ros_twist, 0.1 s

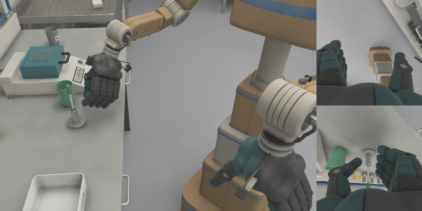R 548 -460 100, 51 -13 -85, 25 97 0, 45, tips 0 -37 180, 43 34 183, 14 34 183, -14 34 183, -43 34 183. L 653 241 221, 0 0 -100, 0 -100 0, 156, tips 0 97 180, 43 -93 183, 14 -93 183, -14 -93 183, -43 -93 183. Camera 1064 325 783, -59 -51 -63, -66 75 0

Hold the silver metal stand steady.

right_twist: {linear: {x: 0.048, y: -0.012, z: -0.023}, angular: {x: 0.00, y: 0.00, z: 0.00}}
right_gripper: {position: 0.042}
right_thumb: {thumb_x: 0.000, thumb_y: 0.010, thumb_z: 0.000}
right_index: {index_x: 0.000, index_y: 0.000, index_z: 0.000}
right_middle: {middle_x: 0.000, middle_y: 0.000, middle_z: 0.000}
right_ring: {ring_x: 0.000, ring_y: 0.000, ring_z: 0.000}
right_little: {little_x: 0.000, little_y: 0.000, little_z: 0.000}
left_twist: {linear: {x: 0.000, y: 0.000, z: 0.000}, angular: {x: 0.00, y: 0.00, z: 0.00}}
left_gripper: {position: 0.156}
left_thumb: {thumb_x: 0.000, thumb_y: 0.000, thumb_z: 0.000}
left_index: {index_x: 0.000, index_y: 0.000, index_z: 0.000}
left_middle: {middle_x: 0.000, middle_y: 0.000, middle_z: 0.000}
left_ring: {ring_x: 0.000, ring_y: 0.000, ring_z: 0.000}
left_little: {little_x: 0.000, little_y: 0.000, little_z: 0.000}
